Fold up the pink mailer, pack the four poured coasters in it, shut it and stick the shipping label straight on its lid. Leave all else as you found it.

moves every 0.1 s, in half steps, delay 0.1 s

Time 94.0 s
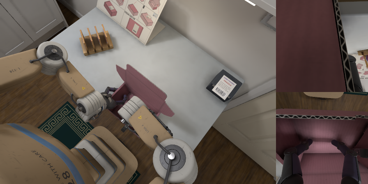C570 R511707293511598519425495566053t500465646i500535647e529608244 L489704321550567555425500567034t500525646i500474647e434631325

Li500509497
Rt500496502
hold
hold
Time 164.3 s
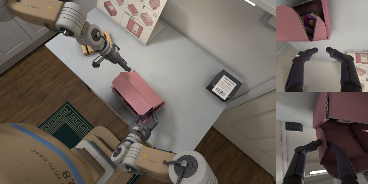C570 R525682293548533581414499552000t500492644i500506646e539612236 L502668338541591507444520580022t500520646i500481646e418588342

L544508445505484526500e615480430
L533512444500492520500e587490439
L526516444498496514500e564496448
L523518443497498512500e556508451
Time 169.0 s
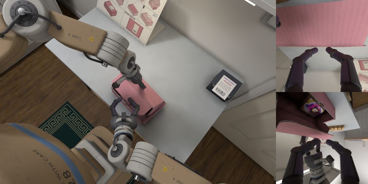C570 R497661298498553585400500498022t500480646i500519647e553613220 L510672322525596508437510577022t500519646i500481646e442587325

hold
R488512511500498500500
R481524524
R477530529
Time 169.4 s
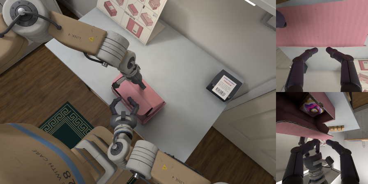C570 R495663301498553585400500497022t500480646i500519647e552615221 L510672322525596508437510577022t500519646i500481646e442587325

R479530525500500500500 L496502498
R487536517 L493504498
R498542507e496510501 L491508494t500502501
R501548502e499508498 L488512491t500502501
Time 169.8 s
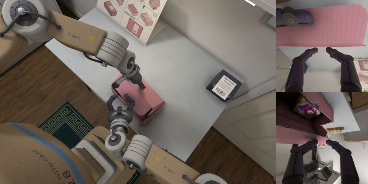C570 R493670305498553585400500497021t500481646i500519647e549619223 L510672322525596508437510577022t500519646i500481646e442587326

R500548500 L487516489
R502548499t500499500 L485520489
R500544500 L485520489
R498542497t500498500 L486522488
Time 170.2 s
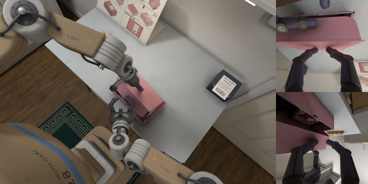C570 R493680305498553585400500497020t500482646i500519647e547623224 L507676320525596508437510577022t500519646i500481646e441589327

R496536495t500497500 L487522489
R496534495 L488522491
R494532495t500495501 L488522491
R496528495500500500500 L490522493
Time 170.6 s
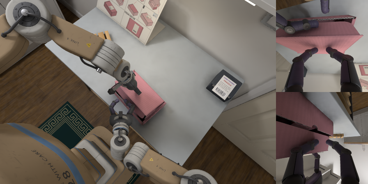C570 R492687304497553585400500497020t500483645i500519647e545626224 L506680318525596508437510577022t500519646i500481646e441591328

R496524495t500494502 L491520494
L492518493
R499506498t500494502 L494514495t500503501
hold
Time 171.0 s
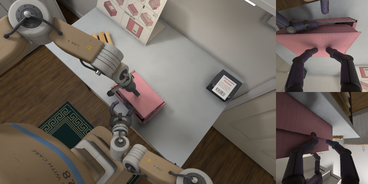C570 R491690304497553585400500497021t500481645i500519647e544628224 L505682318525596508437510577021t500519646i500481646e441593328

R500500500
Rt500495502
Rt500494502
Lt500504501
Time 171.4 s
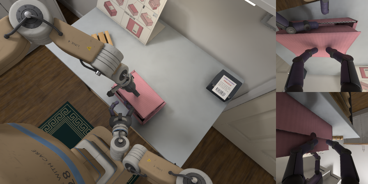C570 R491690304497553585400500497022t500481646i500519647e544628224 L505682318525596508437510577021t500519646i500481646e441593328

hold
hold
R498490474498502501500
R504478448497506500500
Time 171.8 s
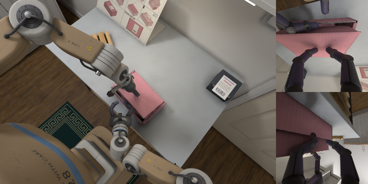C570 R491689302497554584400499497024t500479647i500519647e545628224 L505682318525596508437510577021t500519646i500481646e441593328

R529472432497506500500t500497501e542502442 L495514496
R560470429497506500500t500502499e557504409 L495524496
R580468426497506500500t500504499e564494384 L496532495t500504502
R584468429497506500500t500504499e559472387 L495532496
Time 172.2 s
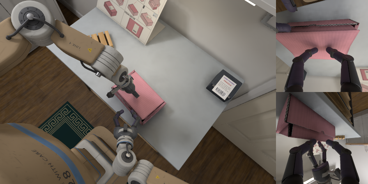C570 R503682288501556583400500502025t500478647i500519647e555627208 L504686317525597508437510577023t500520646i500481646e441595328

R584472436498510504500e549456397 L495532496
R590474447503514510500e538456393 L494530499
R597482476511526525500e522472402 L496520498
R604492506517538540500e510486429 Lt500502501
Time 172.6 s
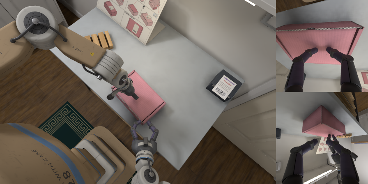C570 R522677278506555584401491513022t500480646i500519647e563621186 L504690317525596509436510577022t500520646i500481646e441598328

R607498524521546549500e504492458
R610498531523548552500 L496510501t500502501
R605496532523548552500 L492492509
R607496531523550552500 L482472523496500498500
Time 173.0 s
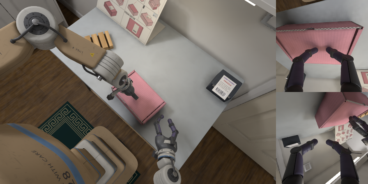C570 R548676285518544588425448541022t500480646i500519647e563620179 L503689318525597508437510577024t500521647i500481646e441597328

R604496530523550552500 L471464551495500496500t500501500
R605494532523550552500e499504516 L460470574492500496500t500498499
R605494532523550552500e499502523 L455478588492502496500
R606496534523550552500e498504528 L451482593490502497500
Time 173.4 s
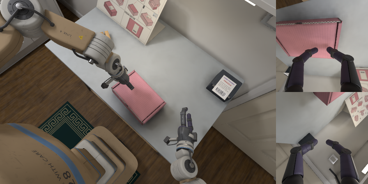C570 R568674291532540586462422550022t500480646i500519647e563622181 L496683331527596504437515576023t500520646i500481646e429593338

R598508532523550552500e494514536 L453482591490502497500
R590520531523550552500e490522544 L457484584492502496500
R580536531525550554500 L470490554
R567546530522546551500 L485496521
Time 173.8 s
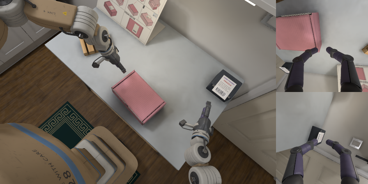C570 R589678298546540579511409540022t500480646i500519647e561626189 L488680347529596498439520576022t500520646i500481646e417592343

R537534517512530531500 L497500500500500500500
R511516505504512512500
hold
hold
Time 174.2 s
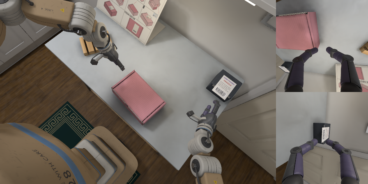C570 R594683300550543575529410532022t500480646i500519647e558630194 L488680348529596498439520576022t500520646i500481646e416592344

R497500500
hold
R497500500
hold
R497500500
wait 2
B502500500
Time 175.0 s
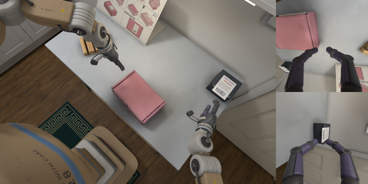C570 R594682300550543575529410532022t500480646i500519647e558630194 L488680348529596498439520576022t500520646i500481646e417592344

B509500499
B517500499
B520500499
B515500499
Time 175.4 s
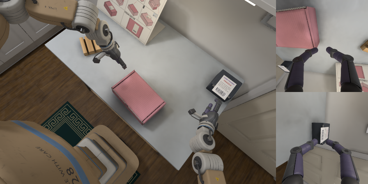C570 R599683305550543575529410532022t500480646i500519647e562630198 L493680353529596498439520576022t500520646i500481646e421592348

hold
R492496493502500499500
hold
hold
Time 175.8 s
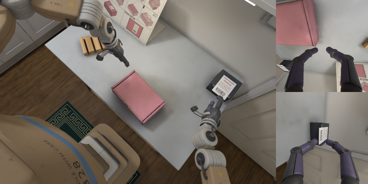C570 R599682305550542575529410531022t500480646i500519647e563630198 L493679352530596498439520577022t500520646i500481646e422592349

hold
R511528512t500499500i500502500
R520548520 L498500497
R523548525
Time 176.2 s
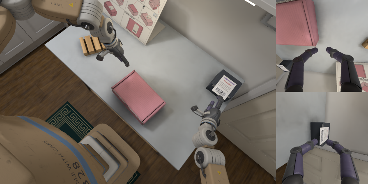C570 R601687307550542575529410532024t500479646i500520647e561633203 L493680353529596498439520576022t500520646i500481646e422592349

R525534527502502499500
R525518527
R523508525
R523504525
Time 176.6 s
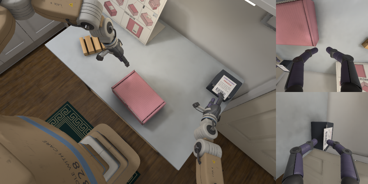C570 R608692314551542575529409531025t500479646i500521647e556636212 L493680353529596498439520576022t500520646i500481646e422592349

R521506522
R512502513
R502500503
hold
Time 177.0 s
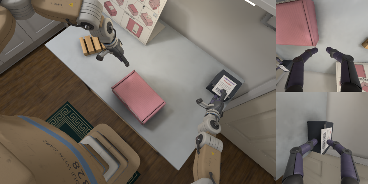C570 R610693317551542575529409531025t500479646i500521647e552636219 L493680353529596498439520577022t500520646i500481646e422592349

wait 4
R498500497
hold
hold
Rt500506500i500495500
hold
Rt500506500i500495500
Rt500506500i500495500
